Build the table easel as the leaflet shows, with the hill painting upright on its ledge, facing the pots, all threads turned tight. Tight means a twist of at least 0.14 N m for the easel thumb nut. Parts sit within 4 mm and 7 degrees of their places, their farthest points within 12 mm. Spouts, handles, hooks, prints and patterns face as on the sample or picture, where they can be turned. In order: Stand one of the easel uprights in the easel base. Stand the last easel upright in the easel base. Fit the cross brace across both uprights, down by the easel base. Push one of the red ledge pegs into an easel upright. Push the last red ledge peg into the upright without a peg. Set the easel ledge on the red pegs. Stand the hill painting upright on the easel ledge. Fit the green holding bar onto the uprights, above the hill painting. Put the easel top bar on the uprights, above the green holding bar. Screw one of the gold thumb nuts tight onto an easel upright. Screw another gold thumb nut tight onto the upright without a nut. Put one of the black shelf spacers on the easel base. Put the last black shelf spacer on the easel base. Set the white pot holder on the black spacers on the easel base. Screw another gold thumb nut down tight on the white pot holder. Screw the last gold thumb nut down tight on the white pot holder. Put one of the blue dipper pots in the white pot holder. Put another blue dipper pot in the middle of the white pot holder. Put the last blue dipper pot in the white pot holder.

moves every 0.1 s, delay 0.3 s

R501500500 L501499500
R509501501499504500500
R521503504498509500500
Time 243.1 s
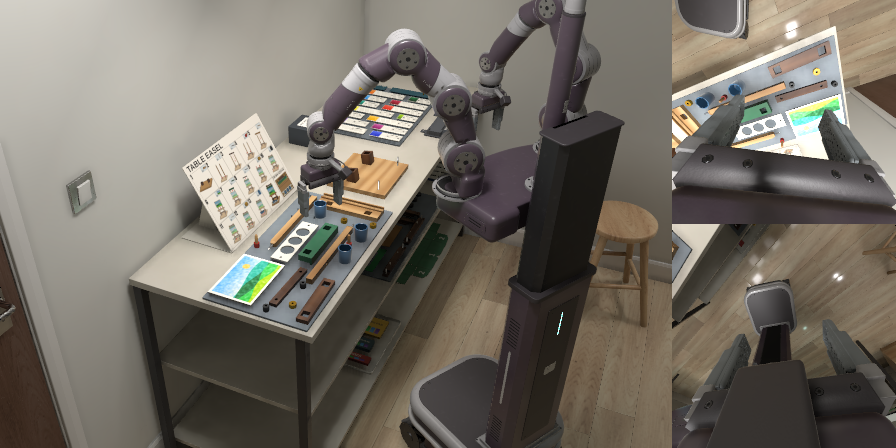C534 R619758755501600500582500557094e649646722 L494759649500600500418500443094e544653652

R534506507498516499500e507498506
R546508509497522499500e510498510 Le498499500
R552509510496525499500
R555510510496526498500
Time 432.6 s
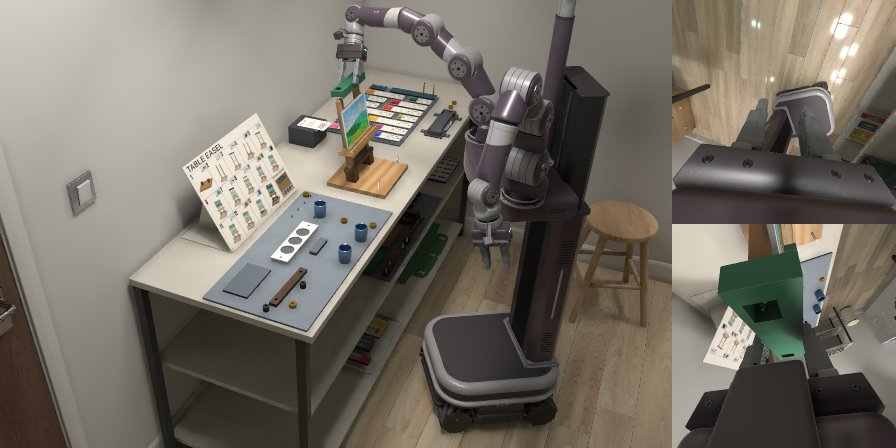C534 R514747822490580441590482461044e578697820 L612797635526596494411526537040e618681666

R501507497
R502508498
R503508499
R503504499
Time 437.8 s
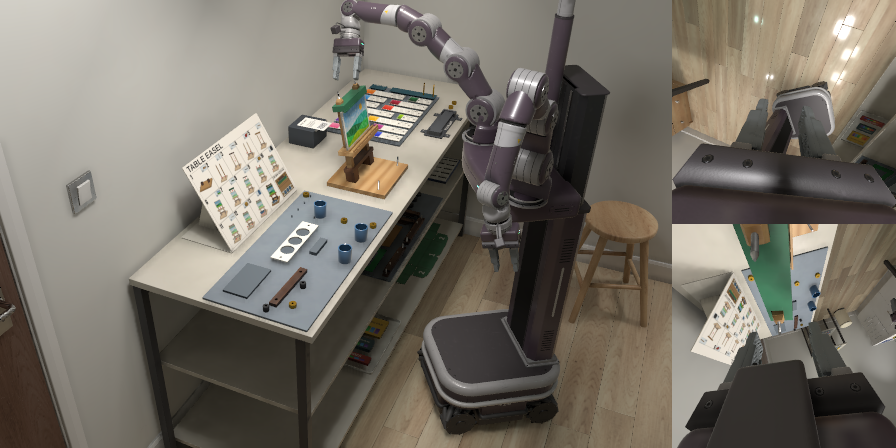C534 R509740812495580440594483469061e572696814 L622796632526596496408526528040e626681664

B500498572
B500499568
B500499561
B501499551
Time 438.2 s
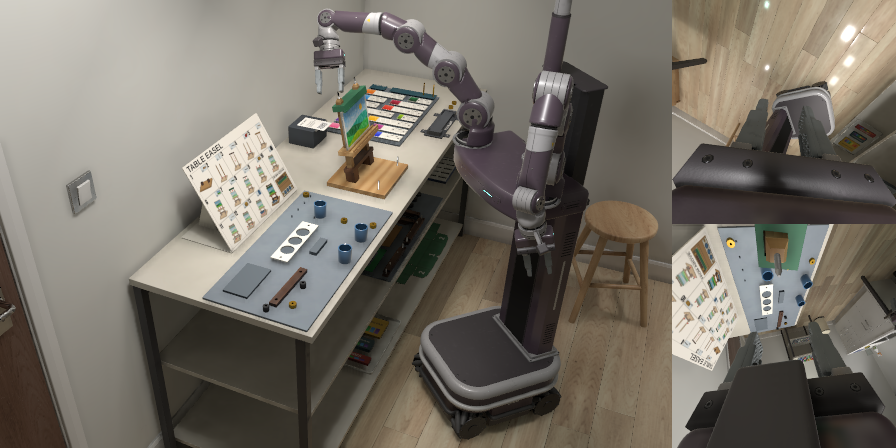C534 R497740782507580441598483489061e559696797 L645797630527596502404526509040e642681662

R501500500 B501499539
B500500524
B500499511
B500498511
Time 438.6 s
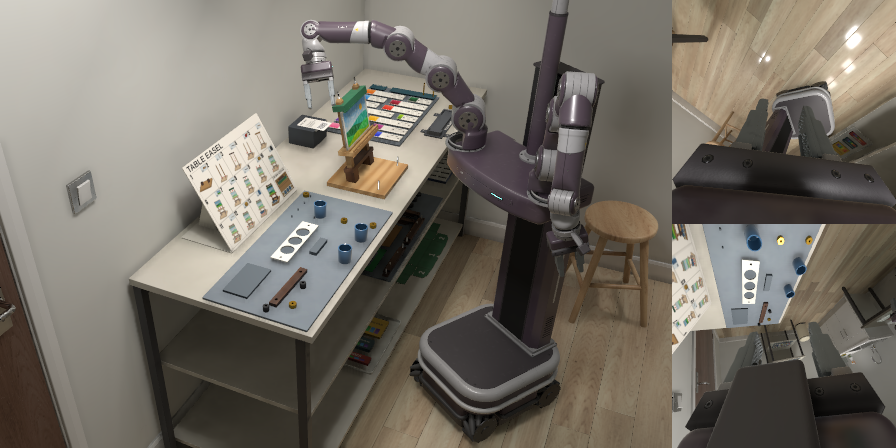C534 R493740759517580443598483505061e551696783 L662797631526596506404526493040e654681662

B501496523
B502494538
B503491551
B504490562
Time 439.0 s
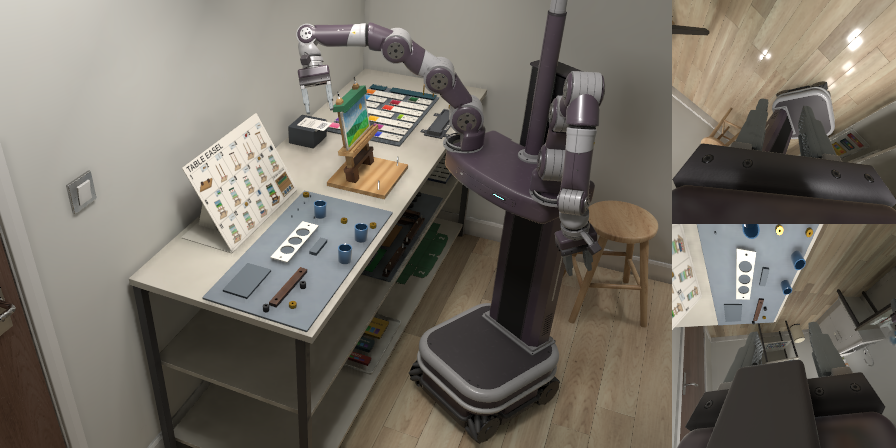C534 R492740752519580443598483510061e548696779 L667796633526596507404526489040e658681664

B504489570
B504488573
B504488572
B504489568
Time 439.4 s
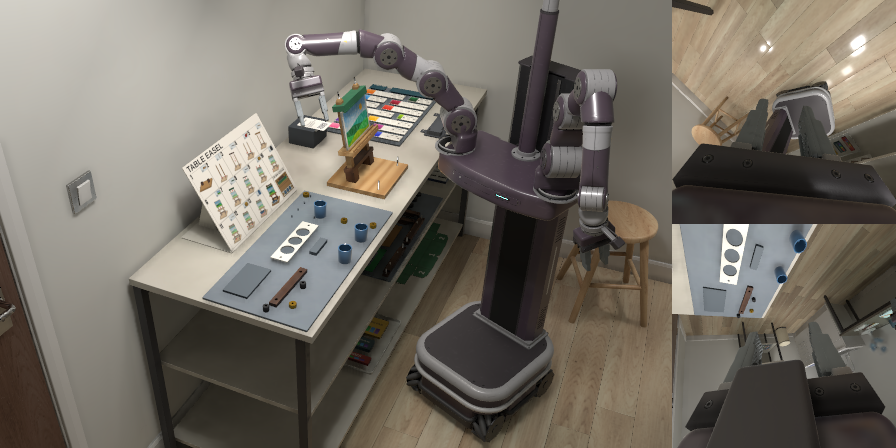C534 R489740727529580448595483527061e540696763 L683796640524596512408526472040e668681669

B503490561
B502492551
B502494537
B502496523
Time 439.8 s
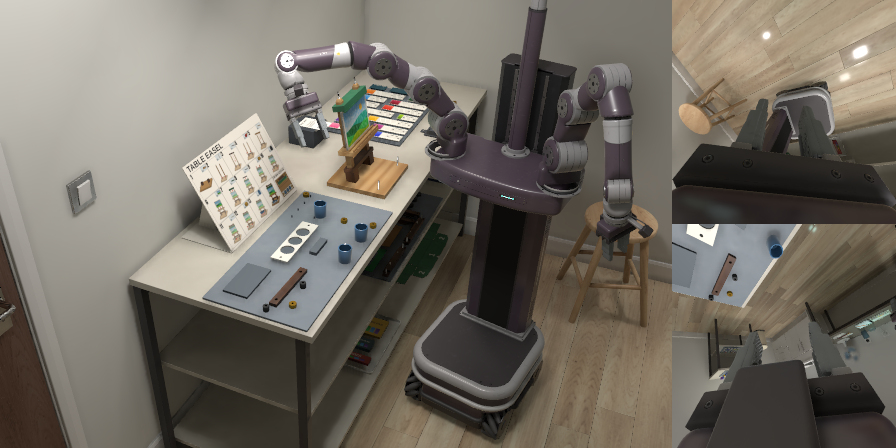C534 R491740698539580455587483545061e534696744 L699797653521596516415526454040e678681678

hold
hold
hold
hold
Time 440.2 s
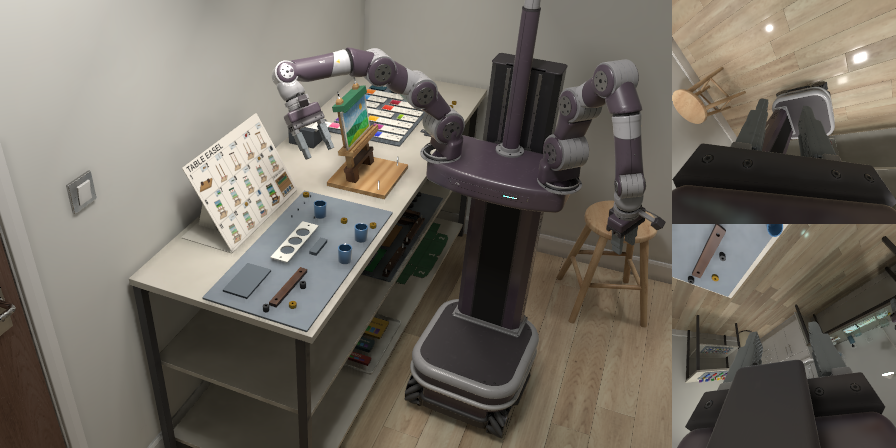C534 R494740687542580458584483552061e533696737 L704797658520596518419526447040e682681682

hold
hold
R498509495500504501500
R494520488500508501500
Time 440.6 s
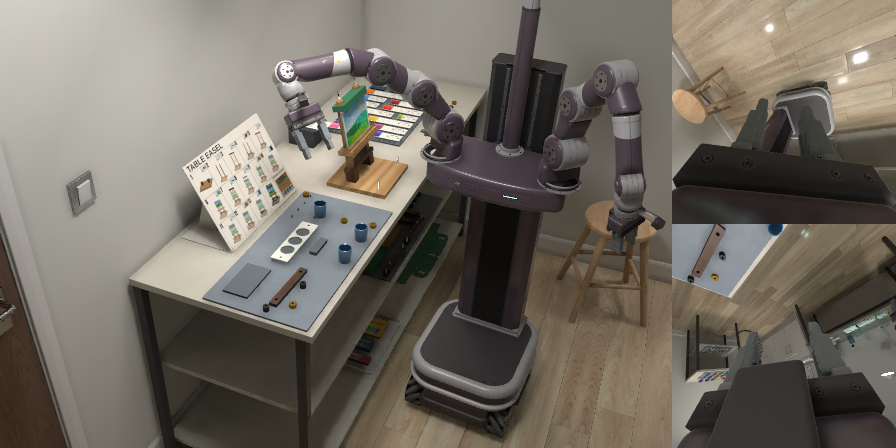C534 R494740687542580458584483552061e533696737 L704797658520596518419526447040e682681682

R491530482500512502500
R488538478500515503500
R487542475499517504500
R486543474499517504500
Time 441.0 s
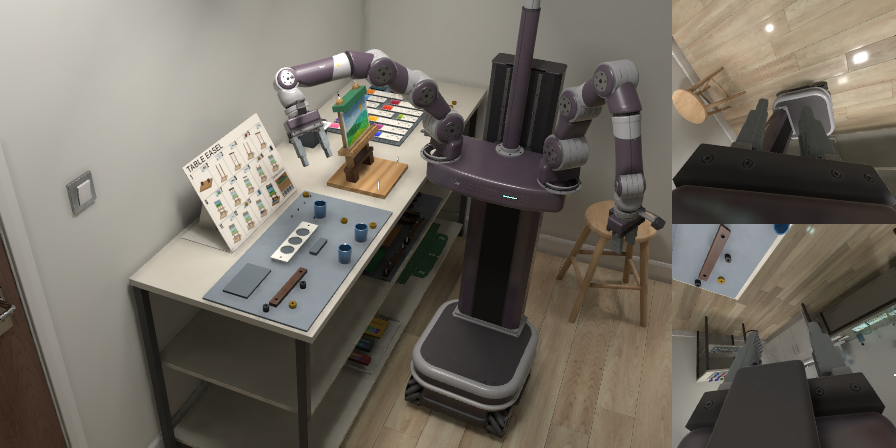C534 R491748682537581454589484543061e533697736 L704797658520596518419526447040e682681682

R486543475500518504500
R486544475500518504500
R486544475499518504500
R486544475499518504500
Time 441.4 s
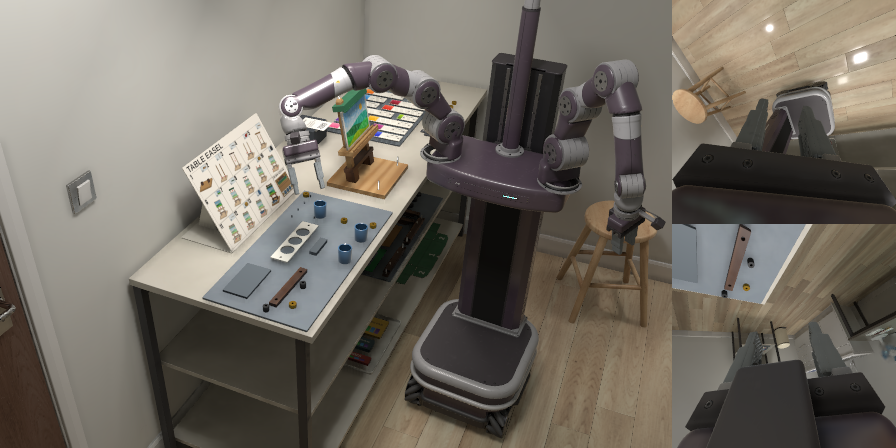C534 R486765672523582448596488523061e533699733 L704797658520596518419526447040e682681682

R486544475499518503500
R486543476500517503500
R486544476500518504500
R486543475499518504500
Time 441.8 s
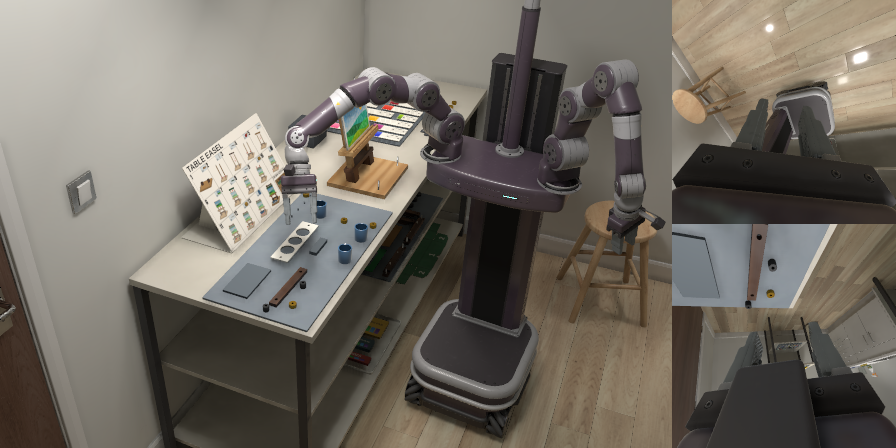C534 R480786660503583444600493495061e531708725 L704797658520596518419526447040e682681682

R486541477499517504500
R487538479499515504500
R490530483499513503500
R494520489500509502500
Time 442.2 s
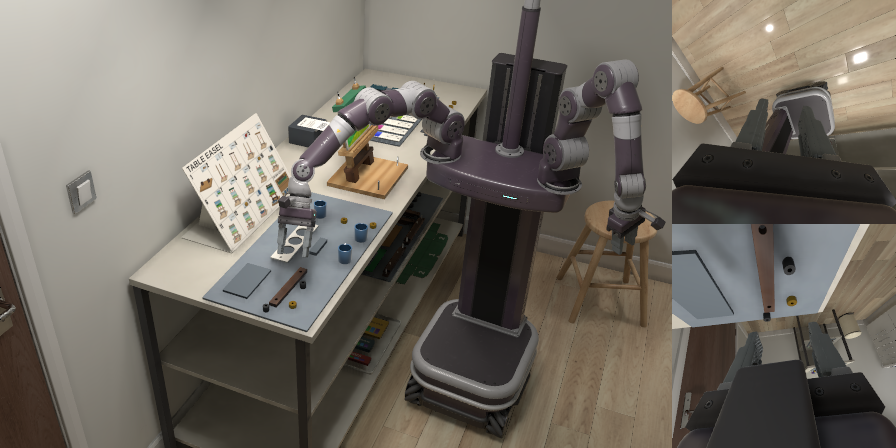C534 R474806650486583446595497470061e530721716 L704797658520596518419526447040e682681682

R497509495500505502500
hold
R500498500
hold
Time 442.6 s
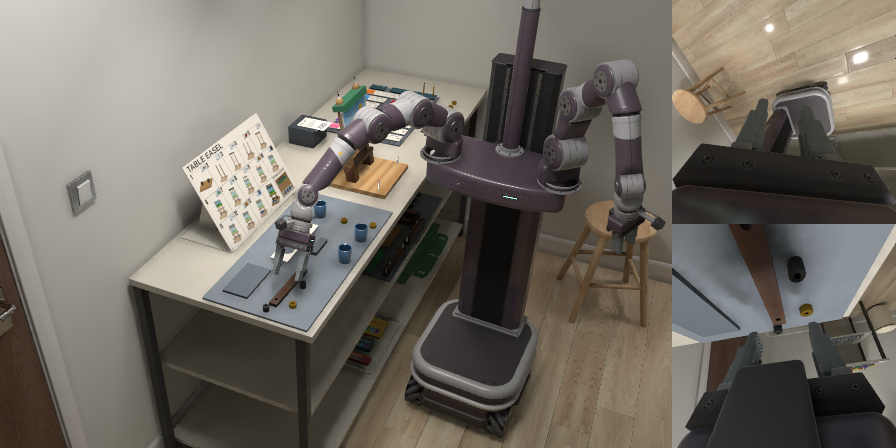C534 R471816644476582448591500458061e529729711 L704797658520596518419526448040e682681682

hold
R499504503500500500479
R498509506
R497512506
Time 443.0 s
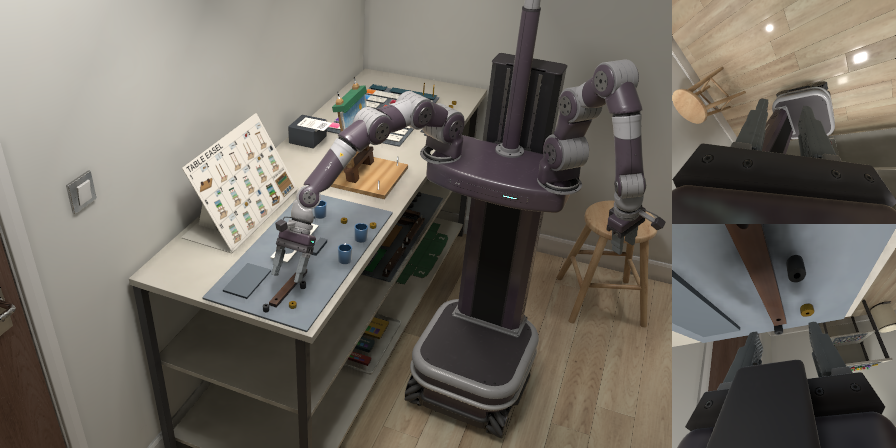C534 R471815644476582448590500457061e529729711 L704797658520596518419526447040e682681682

R497513505499501500500
R499514504
R500514503
R500514502
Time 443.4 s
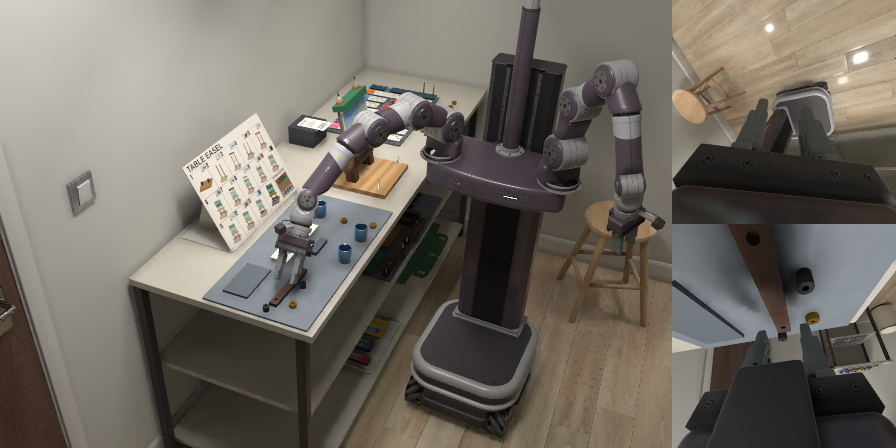C534 R470821646476582448590500457040e528733711 L704797658520596518419526447040e682681682

R500512501
R501507501
hold
hold
